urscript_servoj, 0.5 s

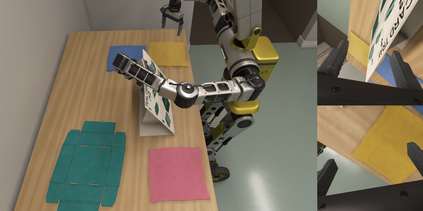R joints 105 93 -84 123 103 -99 -12, 322 -368 282, 12 12 -99, 70 -71 0, 110. L joints 98 15 -85 50 130 -105 141, 489 42 319, -45 -43 -78, 87 1 -50, 66. Torso joints 438. Base. Camera 484 865 1128, -4 -61 -79, -100 7 0
servoj([1.8393, 1.6156, -1.4701, 2.1432, 1.8046, -1.7202, -0.2151]) # right
rq_move(0) # right
servoj([1.7041, 0.2591, -1.4861, 0.8706, 2.2748, -1.8259, 2.4660]) # left
rq_move(103) # left
set_torso([0.438])
set_base([0.000, 0.000, 0.0000])

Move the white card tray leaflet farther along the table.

servoj([1.6150, 0.1259, -1.5003, 0.7582, 2.2141, -1.7529, 2.4131]) # left
set_base([0.000, 0.000, -0.0001])
